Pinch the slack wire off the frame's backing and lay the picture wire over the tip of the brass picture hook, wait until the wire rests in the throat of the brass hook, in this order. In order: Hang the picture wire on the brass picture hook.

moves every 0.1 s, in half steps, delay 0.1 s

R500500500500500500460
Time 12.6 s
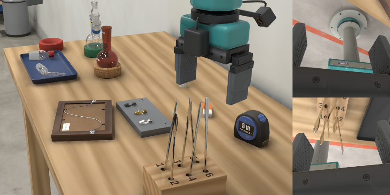C523 R519568423500600500564500423094 L424558537500600499564500424094

R494498506500496500460
R486494514500490500460
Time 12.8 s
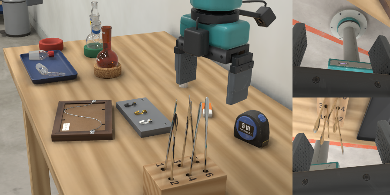C523 R519567423500600500565500424085 L424558537500600499564500424094

R474492530500480500460
R461494546501468499460
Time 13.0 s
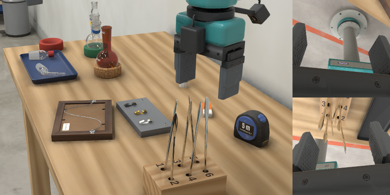C523 R516567426500600500570500429067 L424558537500600499564500424094

R446500564501458499460
R435506579501448499460
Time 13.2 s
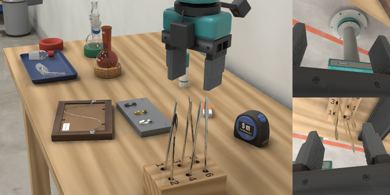C523 R511566433501600501580500441049 L424558537500600499564500424094

R423514590501440499464
R418520593503438500500
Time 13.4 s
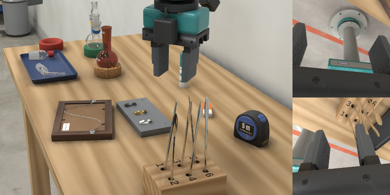C523 R503568443501600501592499460031 L424558537500600499564500424094

R416528597503436500500
R419532594501434501500
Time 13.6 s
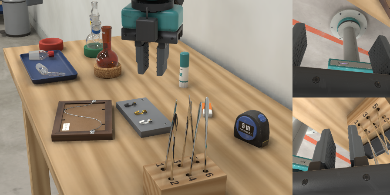C523 R494571454501600502599500484013 L424558537500600499564500424094

R419536594501434501500
R421542593503434500500
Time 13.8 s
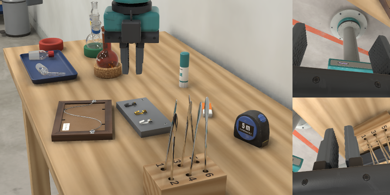C523 R485575464500600503600500510013 L424558537500600499564500424094

R421546590503436500500
R422550589503436503500
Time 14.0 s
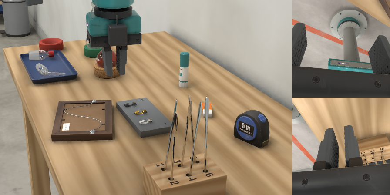C523 R476580474499600503594500534013 L424558537500600499564500424094

R423556587503436503500
R428562583501436501500
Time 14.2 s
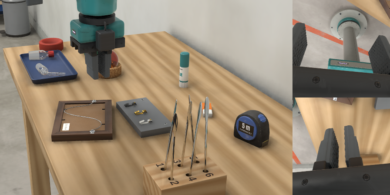C523 R468586484497600504583500556013 L424558537500600499564500424094

R434564576501440501500
R443566564503446503500
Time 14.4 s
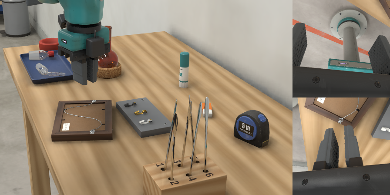C523 R460593493496600503567501574013 L424558537500600499564500424094

R457562550503454503500
R467554537501462501500
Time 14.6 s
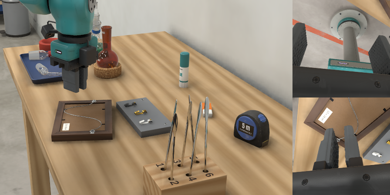C523 R455600499494600503553501585013 L424558537500600499564500424094

R478544526501472501500
R486530517503482500500
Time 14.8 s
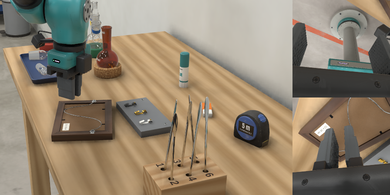C523 R452605502494600502542501591013 L424558537500600499564500424094

R493518507501490499500
R497506503500496500500
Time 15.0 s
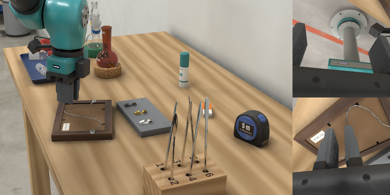C523 R451607503494600503538500592013 L424558537500600499564500424094

R500500500
R500500500500500500500
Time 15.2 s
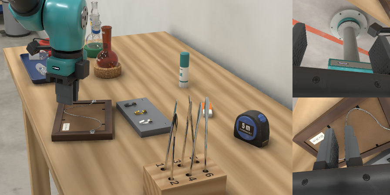C523 R451607503494600503538500592013 L424558537500600499564500424094

hold
R501506501501500501500
R503516503501500504500
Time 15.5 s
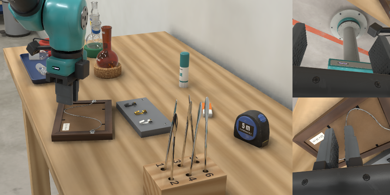C523 R451608503494600503538500593013 L424558537500600499564500424094

R503526506502500507500
R503532506502500507500
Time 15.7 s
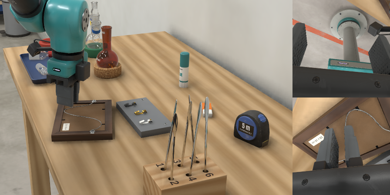C523 R452610504492600503538500593013 L424558537500600499564500424094

R501530504503500506500
R500522503503500506500
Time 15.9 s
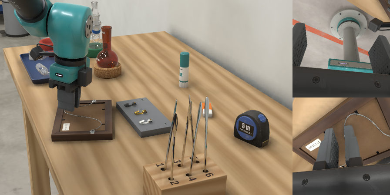C523 R452613504489599504538500593013 L424558537500600499564500424094

R500512500
hold
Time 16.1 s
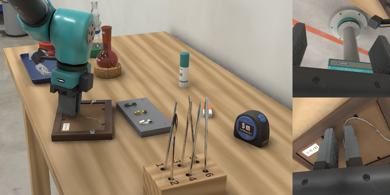C523 R452615505487599505538500593013 L424558537500600499564500424094

hold
hold
R500502500
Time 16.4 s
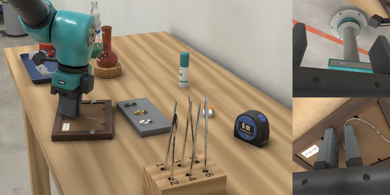C523 R452615505487599505538500593013 L424558537500600499564500424094

R500504500
R500506500
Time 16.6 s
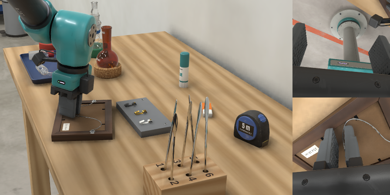C523 R452616505487599505538500593013 L424558537500600499564500424094

R500506500
R500500500
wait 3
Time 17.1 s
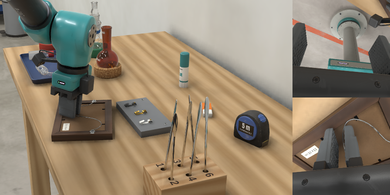C523 R452616505487599505538500593013 L424558537500600499564500424094

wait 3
R500500500500500500487
hold
hold
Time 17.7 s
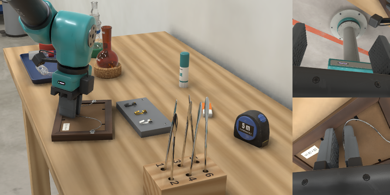C523 R452616505487599505538500593003 L424558537500600499564500424094

hold
hold
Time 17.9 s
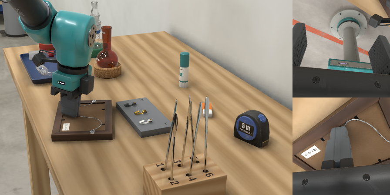C523 R452616505487599505538500593000 L424558537500600499564500424094

R503492500
R507482501
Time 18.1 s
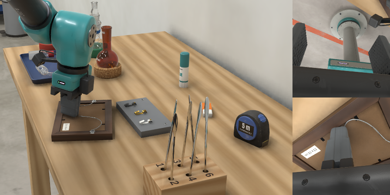C523 R452616505487599505538500593000 L424558537500600499564500424094

R520474503501502501500
R537472505501504504500
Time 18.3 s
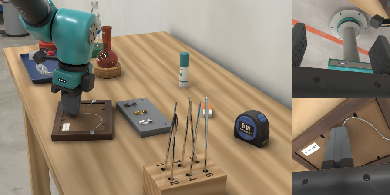C523 R453613505487599505538500592000 L424558537500600499564500424094

R554478508501504504500
R565486510503506506500
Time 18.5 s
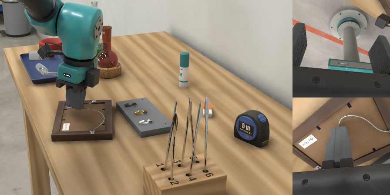C523 R458610505485599506540500592000 L424558537500600499564500424094

R568492510503508506500
R568498510503506506500
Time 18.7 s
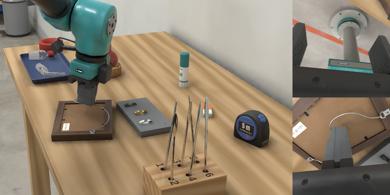C523 R466609506483598508542500591000 L424558537500600499564500424094

R564504512503506506500
R562506511503506506500
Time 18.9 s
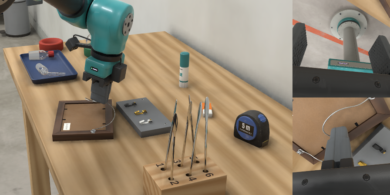C523 R473609507481598509544500590000 L424558537500600499564500424094

R554508511501506504500
R545510508503506503500
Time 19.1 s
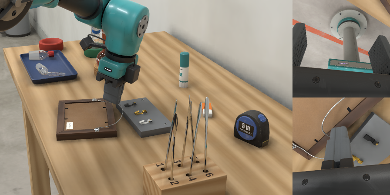C523 R480609508479597510546501589000 L424558537500600499564500424094

R537508508503504503500
R530506507
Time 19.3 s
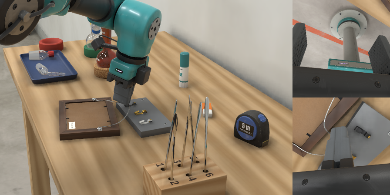C523 R484610509478597512548500588000 L424558537500600499564500424094

R520508505501502501500
R516506504
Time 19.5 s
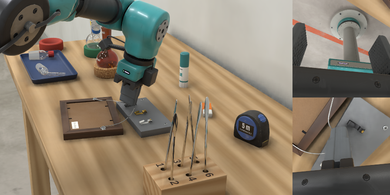C523 R487611510478597512548500588000 L424558537500600499564500424094

hold
hold
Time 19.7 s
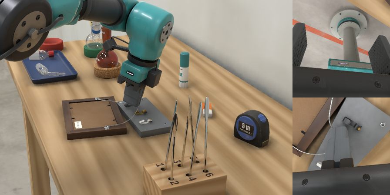C523 R488612510477597513549500587000 L424558537500600499564500424094

hold
hold
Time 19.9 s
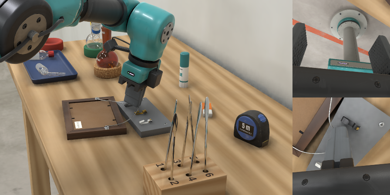C523 R488612510477597513549500587000 L424558537500600499564500424094

R507500501
R513502504
